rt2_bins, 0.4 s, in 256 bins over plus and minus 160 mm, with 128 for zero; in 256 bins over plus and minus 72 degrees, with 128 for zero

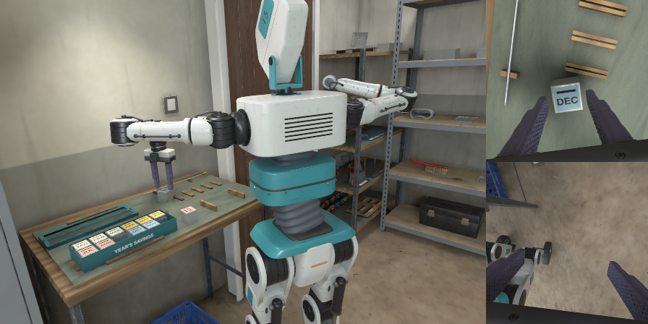R 288 -330 219, 0 0 -100, 0 -100 0, 128. L 477 384 80, 0 0 -100, -72 -70 0, 59. Base. Camera -864 523 566, 89 -34 -29, -37 -93 -6

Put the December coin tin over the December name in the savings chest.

0 128 128 128 128 128 128 0 128 129 112 128 128 128 137 128 128 128
